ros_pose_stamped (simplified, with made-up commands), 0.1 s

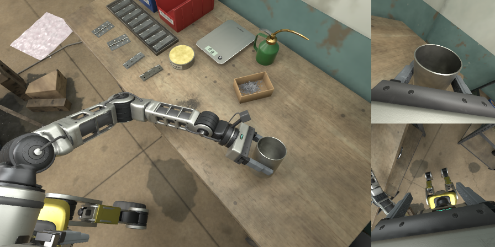R 279 14 1243, 0 0 -100, 0 -100 0, 110. L 642 306 961, 90 -36 -26, -28 -91 30, 79. Camera 467 106 1606, -11 42 -90, 99 9 -8
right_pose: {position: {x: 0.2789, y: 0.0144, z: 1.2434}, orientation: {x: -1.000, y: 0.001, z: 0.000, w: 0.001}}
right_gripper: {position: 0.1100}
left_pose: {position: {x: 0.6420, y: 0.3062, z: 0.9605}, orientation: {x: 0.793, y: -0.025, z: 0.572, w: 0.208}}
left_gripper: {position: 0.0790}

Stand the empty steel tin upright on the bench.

right_pose: {position: {x: 0.2788, y: 0.0146, z: 1.2435}, orientation: {x: -1.000, y: 0.001, z: 0.000, w: 0.001}}
left_pose: {position: {x: 0.6417, y: 0.2911, z: 0.9486}, orientation: {x: 0.789, y: -0.094, z: 0.585, w: 0.162}}
left_gripper: {position: 0.0692}
